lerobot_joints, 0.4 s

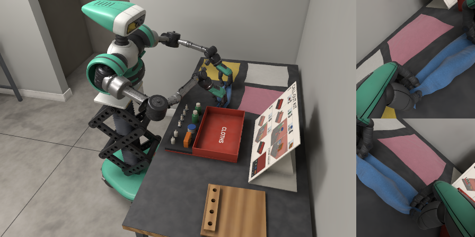R joints 77 19 -80 91 38 -72 67, 555 61 20, 0 8 -100, 99 16 1, 1, tips 16 42 122, 21 58 125, 4 58 124, -12 54 122, -28 56 109. L joints 53 61 -50 104 57 -58 30, 563 246 20, 0 -9 -100, -98 18 -1, 1, tips 16 -42 122, 21 -57 125, 4 -57 124, -12 -53 122, -28 -55 109. Torso joints 234. Base. Camera 722 -1254 975, -23 74 -63, 96 26 -5
{"right_j1.pos": 76.6, "right_j2.pos": 18.5, "right_j3.pos": -79.7, "right_j4.pos": 91.3, "right_j5.pos": 38.1, "right_j6.pos": -72.2, "right_j7.pos": 66.9, "right_grip.pos": 1, "right_thumb_x.pos": 15.7, "right_thumb_y.pos": 42.3, "right_thumb_z.pos": 122.0, "right_index_x.pos": 20.7, "right_index_y.pos": 58.3, "right_index_z.pos": 125.0, "right_middle_x.pos": 3.6, "right_middle_y.pos": 58.0, "right_middle_z.pos": 124.4, "right_ring_x.pos": -12.5, "right_ring_y.pos": 54.3, "right_ring_z.pos": 121.8, "right_little_x.pos": -27.6, "right_little_y.pos": 55.7, "right_little_z.pos": 109.0, "left_j1.pos": 53.4, "left_j2.pos": 60.5, "left_j3.pos": -50.4, "left_j4.pos": 103.8, "left_j5.pos": 57.0, "left_j6.pos": -57.9, "left_j7.pos": 29.7, "left_grip.pos": 1, "left_thumb_x.pos": 16.5, "left_thumb_y.pos": -41.5, "left_thumb_z.pos": 122.0, "left_index_x.pos": 21.4, "left_index_y.pos": -57.0, "left_index_z.pos": 124.7, "left_middle_x.pos": 3.5, "left_middle_y.pos": -57.3, "left_middle_z.pos": 124.4, "left_ring_x.pos": -12.5, "left_ring_y.pos": -52.8, "left_ring_z.pos": 121.7, "left_little_x.pos": -27.5, "left_little_y.pos": -55.2, "left_little_z.pos": 109.3, "t1.pos": 233.5, "forward.pos": 0.0, "left.pos": 0.0, "turn_left.pos": 0.0}

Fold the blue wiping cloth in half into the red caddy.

{"right_j1.pos": 77.7, "right_j2.pos": 18.4, "right_j3.pos": -78.7, "right_j4.pos": 91.6, "right_j5.pos": 39.3, "right_j6.pos": -73.5, "right_j7.pos": 66.1, "right_grip.pos": 0, "right_thumb_x.pos": 18.7, "right_thumb_y.pos": 63.6, "right_thumb_z.pos": 112.2, "right_index_x.pos": 19.6, "right_index_y.pos": 43.3, "right_index_z.pos": 119.1, "right_middle_x.pos": 4.1, "right_middle_y.pos": 50.7, "right_middle_z.pos": 121.6, "right_ring_x.pos": -12.5, "right_ring_y.pos": 52.9, "right_ring_z.pos": 121.9, "right_little_x.pos": -27.6, "right_little_y.pos": 54.7, "right_little_z.pos": 109.0, "left_j1.pos": 54.7, "left_j2.pos": 60.7, "left_j3.pos": -49.7, "left_j4.pos": 104.2, "left_j5.pos": 58.2, "left_j6.pos": -59.7, "left_j7.pos": 29.4, "left_grip.pos": 0, "left_thumb_x.pos": 18.5, "left_thumb_y.pos": -62.5, "left_thumb_z.pos": 113.0, "left_index_x.pos": 20.4, "left_index_y.pos": -43.0, "left_index_z.pos": 119.7, "left_middle_x.pos": 4.1, "left_middle_y.pos": -50.2, "left_middle_z.pos": 121.8, "left_ring_x.pos": -12.5, "left_ring_y.pos": -51.8, "left_ring_z.pos": 121.7, "left_little_x.pos": -27.5, "left_little_y.pos": -54.2, "left_little_z.pos": 109.3, "t1.pos": 233.5, "forward.pos": 0.0, "left.pos": 0.0, "turn_left.pos": 0.0}
